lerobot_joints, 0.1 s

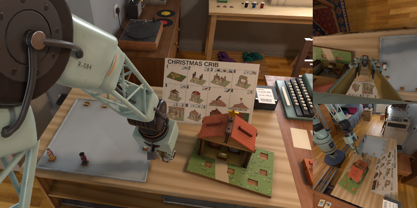R joints 16 29 118 -5 14 1, 761 -211 103, 31 -11 -94, 21 98 -5, 19. Torso joints 17. Base. Camera 185 -286 888, 73 13 -67, 16 -99 -2
{"j1.pos": 15.6, "j2.pos": 29.0, "j3.pos": 117.8, "j4.pos": -5.1, "j5.pos": 14.0, "j6.pos": 0.7, "grip.pos": 11, "t1.pos": 16.9, "forward.pos": 0.0, "left.pos": 0.0, "turn_left.pos": 0.0}

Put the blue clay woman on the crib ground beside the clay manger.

{"j1.pos": 19.1, "j2.pos": 30.4, "j3.pos": 116.1, "j4.pos": -7.9, "j5.pos": 12.6, "j6.pos": -0.5, "grip.pos": 0, "t1.pos": 17.0, "forward.pos": 0.0, "left.pos": -0.1, "turn_left.pos": 0.0}
